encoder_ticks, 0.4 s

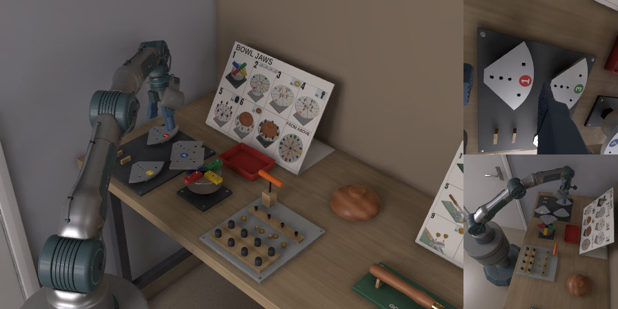R joints 6 56 42 -10 89 -139, 728 -120 70, -15 -15 -98, -70 -68 21, 90. Torso joints 75. Base. Camera -977 -443 1202, 81 6 -59, 6 -100 -1
2121,2689,2531,1938,3059,462,90,75,0,0,2048

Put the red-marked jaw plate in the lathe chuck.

2115,2691,2538,1929,3039,421,90,75,0,0,2048
